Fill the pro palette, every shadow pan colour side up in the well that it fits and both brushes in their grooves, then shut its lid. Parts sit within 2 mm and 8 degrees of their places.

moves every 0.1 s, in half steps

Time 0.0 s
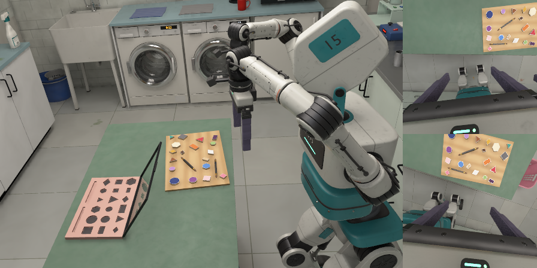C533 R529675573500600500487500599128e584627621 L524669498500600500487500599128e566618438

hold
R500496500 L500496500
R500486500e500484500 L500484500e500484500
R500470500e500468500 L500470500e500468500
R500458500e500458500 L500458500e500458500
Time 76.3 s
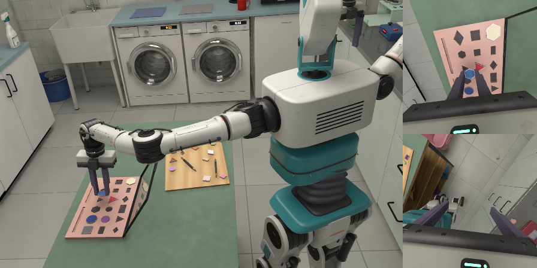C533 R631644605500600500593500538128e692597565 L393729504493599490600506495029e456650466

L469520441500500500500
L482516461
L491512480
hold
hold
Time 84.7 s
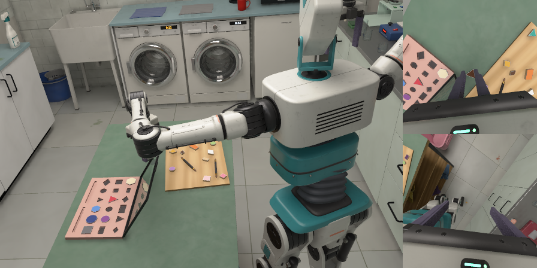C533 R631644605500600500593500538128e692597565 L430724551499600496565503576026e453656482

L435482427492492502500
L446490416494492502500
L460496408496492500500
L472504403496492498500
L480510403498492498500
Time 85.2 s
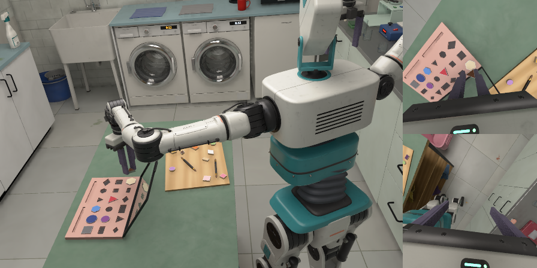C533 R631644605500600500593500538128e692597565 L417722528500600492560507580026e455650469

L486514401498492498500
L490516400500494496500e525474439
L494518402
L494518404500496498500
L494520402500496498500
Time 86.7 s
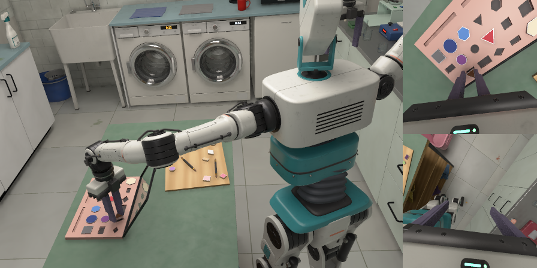C533 R631644605500600500593500538128e692597565 L413734480504600492554505584026e468639446

L500514502
L500508502
L498504502
L498502504
L498502504504500502500
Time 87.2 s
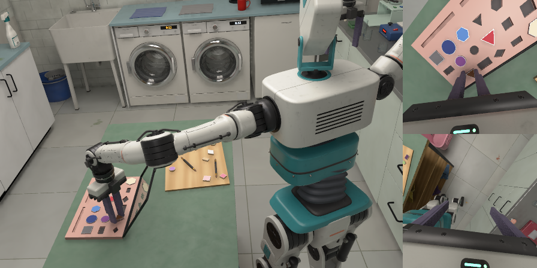C533 R631644605500600500593500538128e692597565 L413735481504600492554504584026e467639447

L498502502506500504500
L500502500508500504500
L500504500508500504500
L500504498508500504500
L500504498
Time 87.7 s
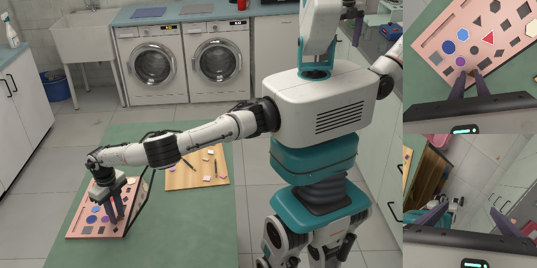C533 R631644605500600500593500538128e692597565 L413736481500600500554500584026e469638444

L500502500502500502500
hold
hold
L500500500500500500510
L500500500500500500509
hold
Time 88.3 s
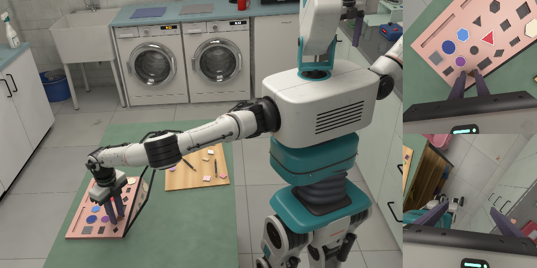C533 R631644605500600500593500538128e692597565 L413736481500600500554500584027e470638443

hold
L500502498
hold
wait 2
L500490500
L502476502
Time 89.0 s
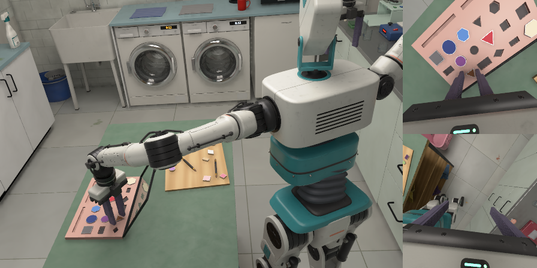C533 R631644605500600500593500538128e692597565 L413735481500600500554500584035e470638443

L507456512502504500500
L513438521506508498500e515496483
L521422531508512498500
L530414539508518498500
L536412544510522498500
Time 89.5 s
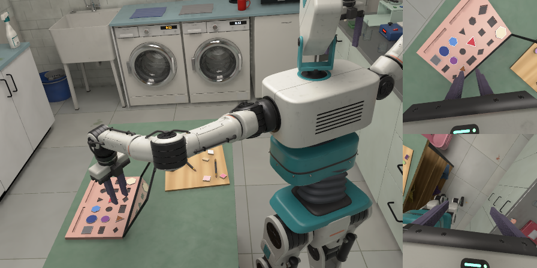C533 R631644605500600500593500538128e691597565 L418715489501600506564495577035e475635439

L540414548510522500500
L546418548508526500500
L552422550508528500500
L558428553506530500500
L564436553504532502500
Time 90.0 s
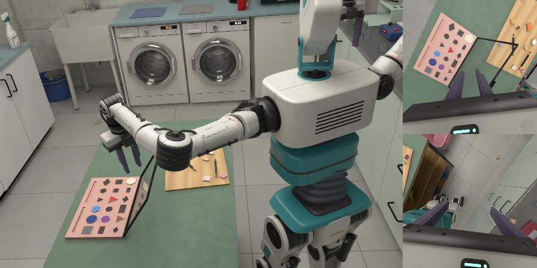C533 R631644605500600500593500538128e691597565 L432694502502599512581491558035e478633436

L570450553502534502500e492506506
L574460553500536502500e486514509
L576476551498536504500e483510515
L578490549494534504500
L582508546492534502500
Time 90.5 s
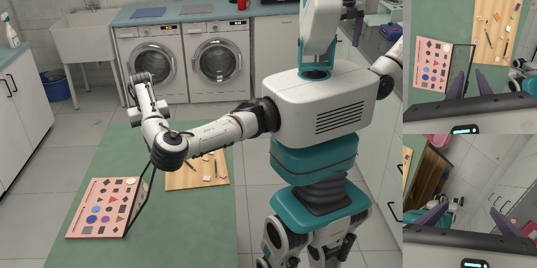C533 R631644605500600500593500538128e691597565 L453686516501600509596497528035e475635439

L582522544490534502500
L582538540488532503500
L580550538488530503500
L576560533486528501500
L569568529486526501500
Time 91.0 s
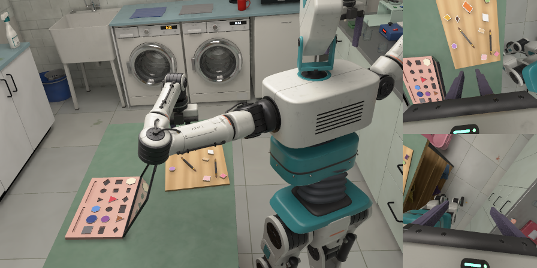C533 R631644605500600500593500538128e691597565 L475699526499600496600501500035e463640453

L563576525486524501500
L559582523486522501500
L553586520486518501500
L545588518486516499500
L535578512488512499500
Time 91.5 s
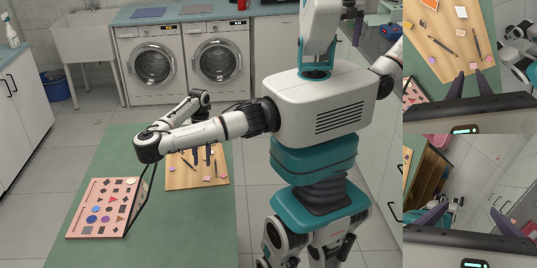C533 R631644605500600500593500538128e691597565 L489722531497598482598500481035e454657477

L524562507492508500500
L516540503496506500500e499520522
L508522502
L500508502
hold
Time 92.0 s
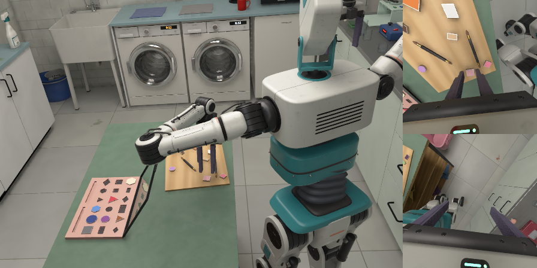C533 R631644605500600500593500538128e692597565 L492730532496598480598500478035e454663483

L500500500
hold
L500502498
L497510486
L495518476
L495522480
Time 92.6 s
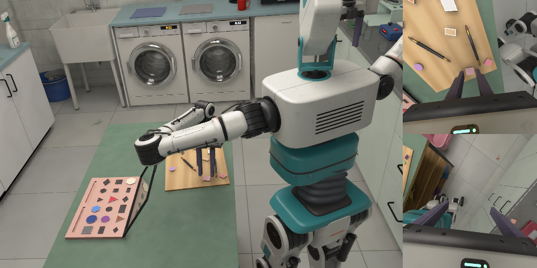C533 R631644605500600500593500538128e691597565 L491733529496598480598500478035e454662480

L498520492
L500514498
L500510500
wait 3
L500500500500500500465
hold
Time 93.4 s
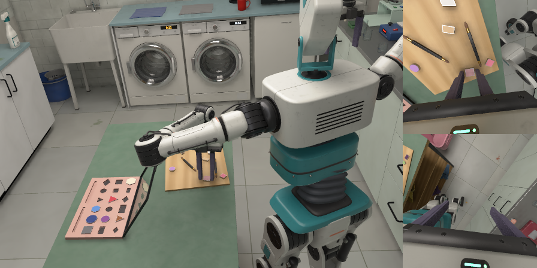C533 R631644605500600500593500538128e691597565 L491736528496598480598500478035e454662479

hold
hold
hold
hold
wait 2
L498490502
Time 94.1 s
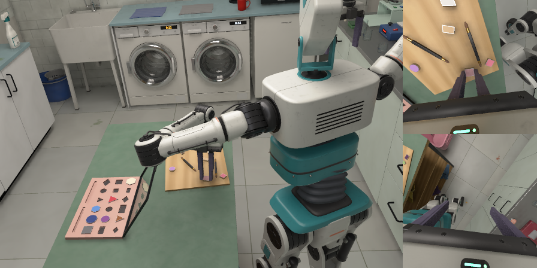C533 R631644605500600500593500538128e691597565 L491736528496598480598500478026e454662479

L492478506
L473472521
L450472536498498502500
L430472549
L417474558498498502500
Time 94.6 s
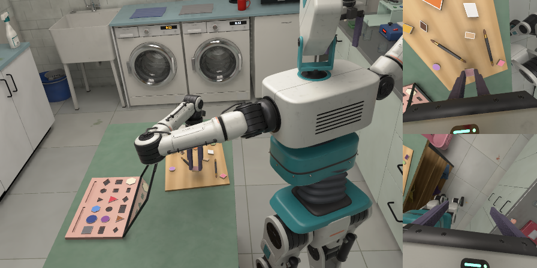C533 R631644605500600500593500538128e692597565 L479728537496598479598500479026e454661481

L407476558498496504500
L404480554498496504500
L400486547498496502500
L398490541500494502500
L393494529502494502500
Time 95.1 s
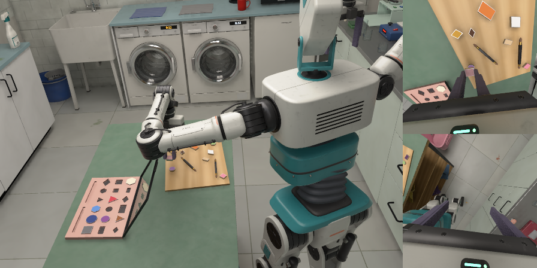C533 R631644605500600500593500538128e692597565 L452724550497597477599499484026e453664491

L391498515502494502500
L390504501504492500500
L389508489506492500500
L393512473508492498500
L398514459508494498500
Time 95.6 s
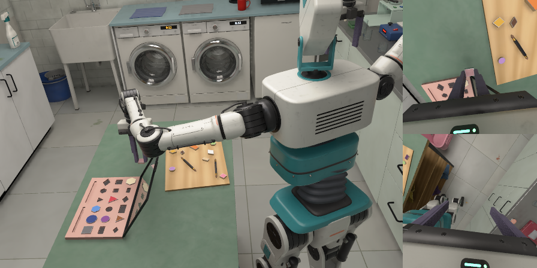C533 R631644605500600500593500538128e692597565 L423725548503598481600496492026e453663493

L403518446508494498500e497488484
L413522438506496498500e499490482
L431522441506496498500e499494484
L450520448504498498500
L470516465
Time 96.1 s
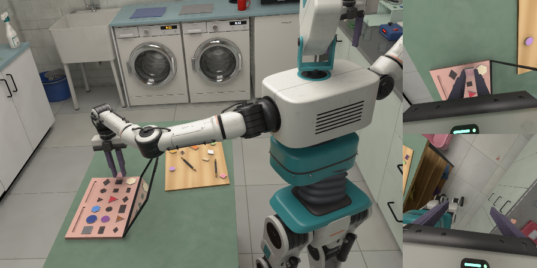C533 R631644605500600500593500538128e692597565 L405730533507599486600492495026e453661490

L487514481
L496508492500498502500
hold
L498500500500500500500
L500500500
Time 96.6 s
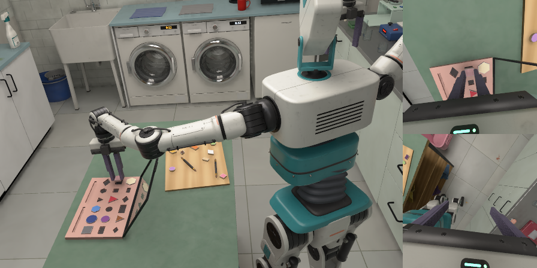C533 R631644605500600500593500538128e692597565 L404732532507599486600493495026e453662489

hold
L500506498
L500514498
L500514500
L498510500
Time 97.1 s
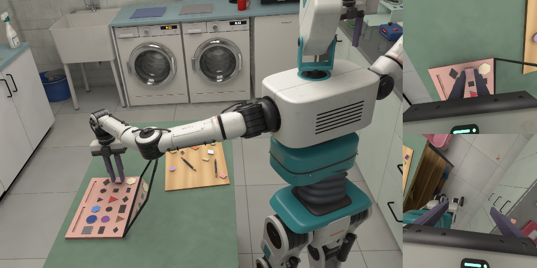C533 R631644605500600500593500538128e692597565 L404734532507599486600493495026e453662489

L498506498
L498502496
L496500498498500502500
L498502500494500506500
L500504500492500508500
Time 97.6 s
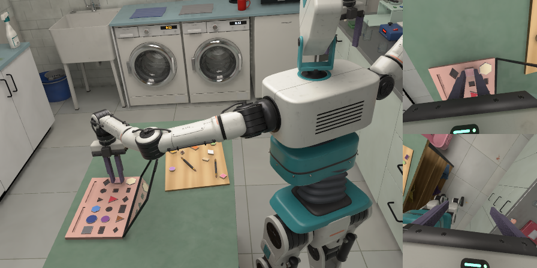C533 R631644605500600500593500538128e692597565 L403735531504599483600496495026e453663489

L500504500492500508500
L500502500494500506500
L500502502496500506500
hold
hold
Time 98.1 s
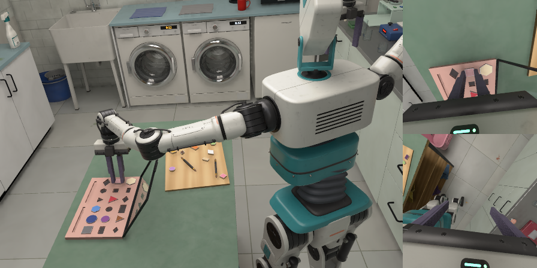C533 R631644605500600500593500538128e692597565 L403736531499598480600500495026e453663489

L500500500500500498510
L500500500500500500507
hold
hold
hold
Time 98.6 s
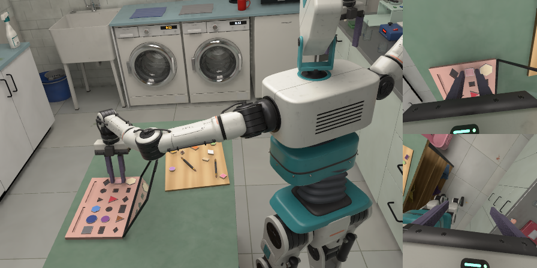C533 R631644605500600500593500538128e692597565 L403736532499598480600500495033e453663489

hold
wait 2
L502490502
L504478506
L517468519500498500500
L534462537500496500500
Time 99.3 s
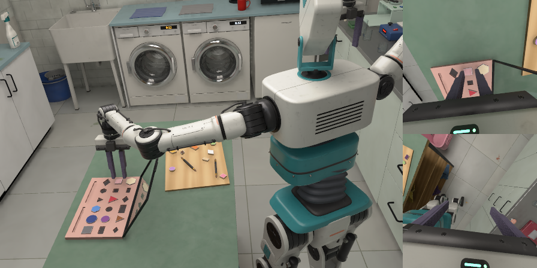C533 R631644605500600500593500538128e692597565 L406730534499598480600500496033e453662489

L552462550502490500500
L567464557504484500500
L580472552502480498500
L590482544502476498500
L598494532500474498500e500496494
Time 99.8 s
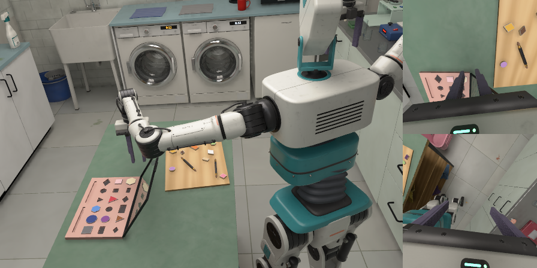C533 R631644605500600500593500538128e691597565 L427723548502598482599501514033e453662490

L599504522500474498500e500498492
L601514514498478496500
L598522508498480496500
L582524504498484498500
L562524501498490498500
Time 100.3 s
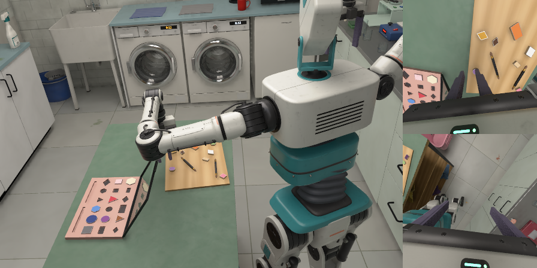C533 R631644605500600500593500538128e691597565 L451727550505598481595501531033e453663488

L538522498498494496500
L518516499
L506508500
hold
hold
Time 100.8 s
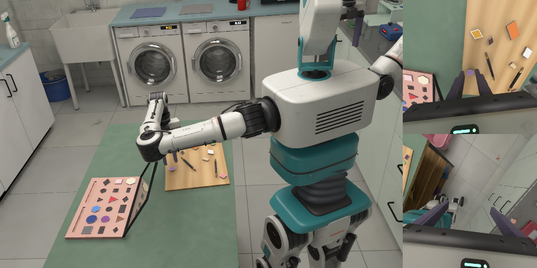C533 R631644605500600500593500538128e692597565 L455730550507598480594500533033e453664488

L505510488
L509522478
L507524480
L504520490
L500514496
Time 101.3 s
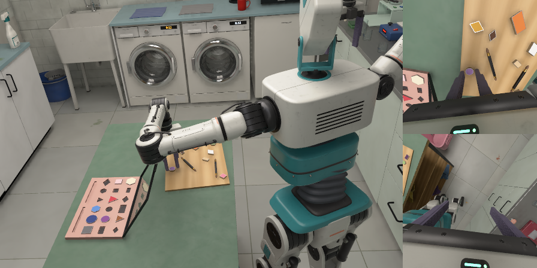C533 R631644605500600500593500538128e692597565 L456735546507598480594500533033e454664485

L500510498
hold
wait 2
L500500502500500500467
hold
L500500500
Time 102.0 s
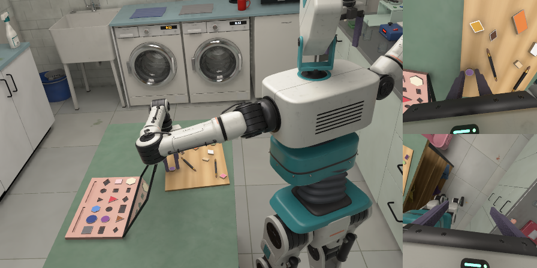C533 R631644605500600500593500538128e692597565 L456736546507598480594500533024e454664485

hold
hold
hold
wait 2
L498490502
L496476504
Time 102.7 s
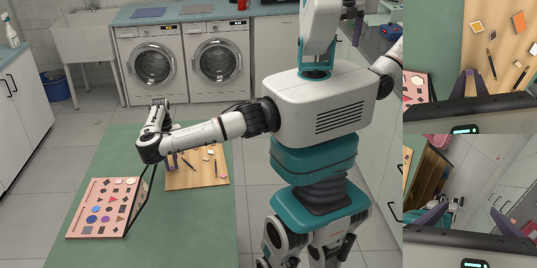C533 R631644605500600500593500538128e692597565 L456734547507598480594500533024e454664485

L483462515500500504500
L465454522498498506500
L437456517496496506500
L412462508498496508500
L402470492500496506500
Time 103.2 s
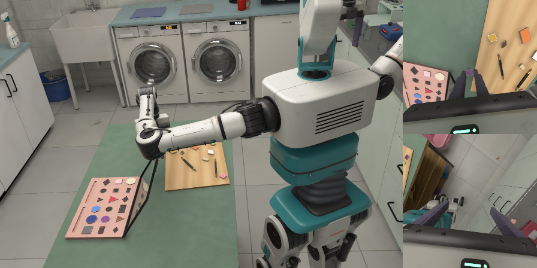C533 R631644605500600500593500538128e692597565 L440723550503598479593505536024e453663490

L401478480502494506500
L406486464504494502500
L414492450506494500500
L427502433506494498500
L438510421506494496500
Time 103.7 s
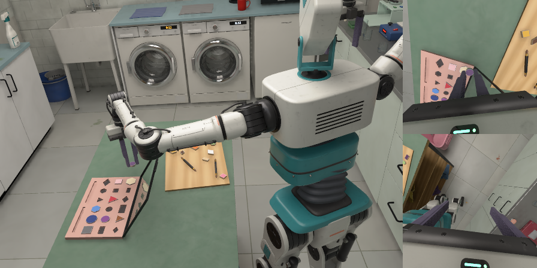C533 R631644605500600500593500538128e692597565 L418721537506599484591502541024e453660485

L450514414506496494500
L460518410506496494500
L468520407506496494500
L470520405506496494500
L472522405504498494500
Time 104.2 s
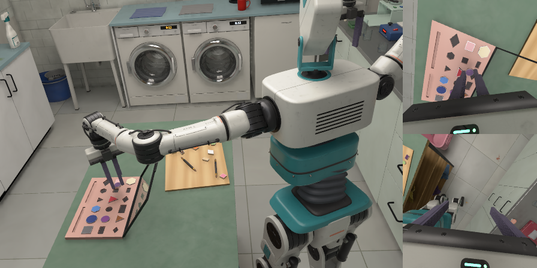C533 R631644605500600500593500538128e692597565 L407726512513599490589493544024e455653471

L472524407504498494500
L476522421
L483518439502498498500
L490514462
L495510478
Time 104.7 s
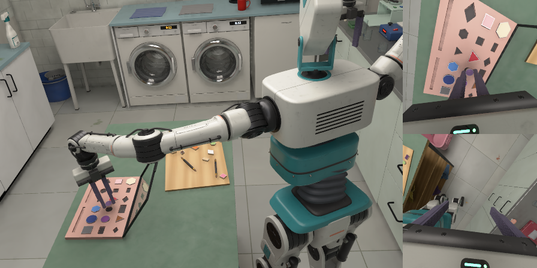C533 R631644605500600500593500538128e692597565 L402731495516598492589489545024e456649466

hold
L500502498
hold
hold
L500506500
L500514500
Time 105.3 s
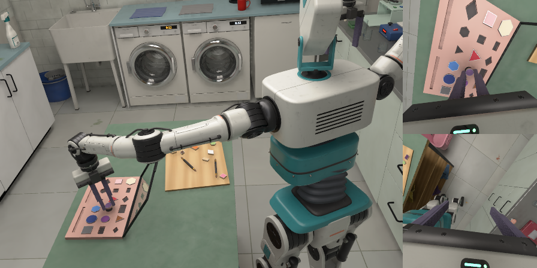C533 R631644605500600500593500538128e692597565 L402733494516598492589490545024e456649466

L498514500
L498510498
L498504496
L498502496
L498502498496500502500
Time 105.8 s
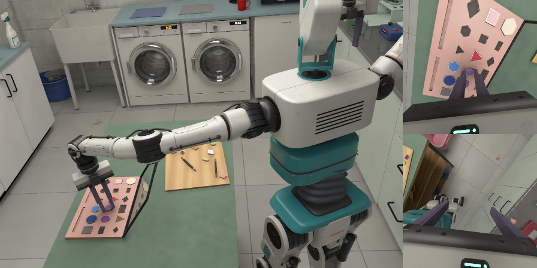C533 R631644605500600500593500538128e692597565 L402735494516598492589490545024e456650466

L500502498492500504500
L500504500488500507500
L500504500488500507500
L500504502490500506500
L500502502494500504500
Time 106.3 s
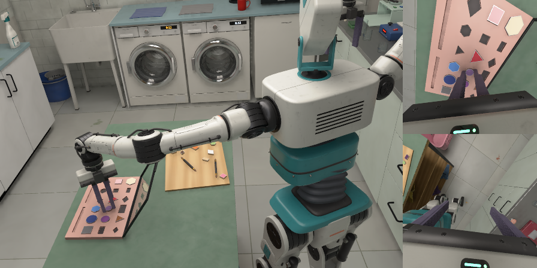C533 R631644605500600500593500538128e692597565 L402736494510598482589500546024e456650466

hold
hold
L500500500500500500510
L500500500500500500509
hold
hold
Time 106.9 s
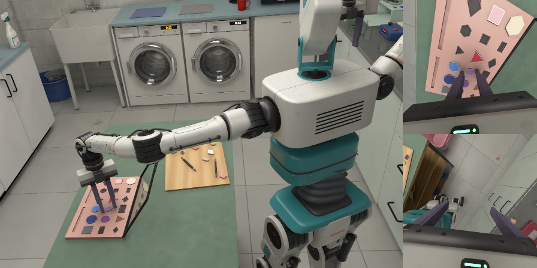C533 R631644605500600500593500538128e692597565 L402736494510598482589500546034e456650466

hold
hold
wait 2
L500490504
L503480512
L508472534502502500500
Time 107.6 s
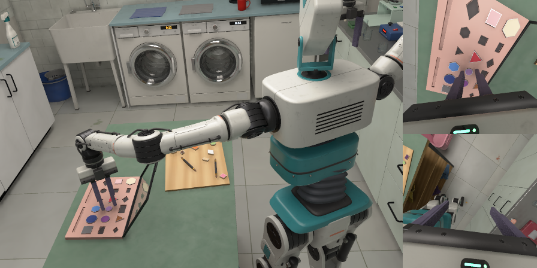C533 R631644605500600500593500538128e692597565 L402733496510598482589500546033e456650466

L515470557504502502500
L520470579504504502500
L526470595506506502500
L529470603506506502500
L533472601508508502500
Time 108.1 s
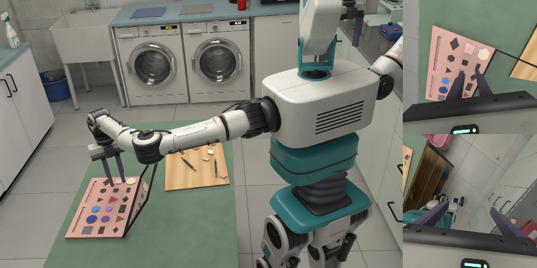C533 R631644605500600500593500538128e691597565 L409724520507599487591499541033e455654472

L539476600508510502500e492512534
L544478596508512502500
L554480594510512504500
L564486585510514504500
L575492575510516502500
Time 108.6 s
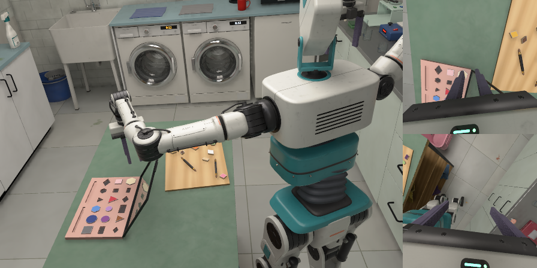C533 R631644605500600500593500538128e691597565 L424719545502600494596500530033e453657480

L585500566508516502500
L591506556506514502500
L596510550506514500500
L598512542506514500500
L600514538504514500500
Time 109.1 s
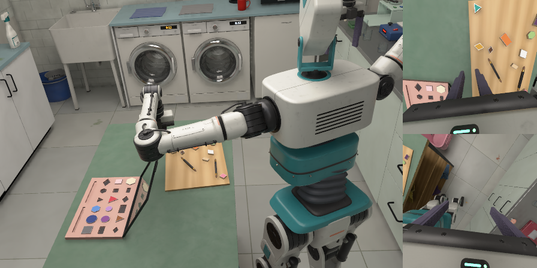C533 R631644605500600500593500538128e691597565 L449721558500600500599500516033e453660483

L602516535502512500500
L602518533502512500500
L602518533500510498500
L600516534500510498500
L600516536500510498500
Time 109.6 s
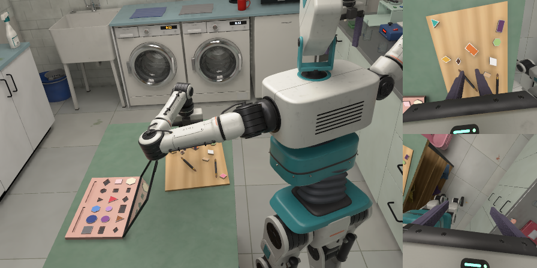C533 R631644605500600500593500538128e691597565 L477726568499600500600501506033e454668495

L598518534500508500500e513526565
L583518530500506500500e515524559
L565516523500504498500
L541514514
L520512507
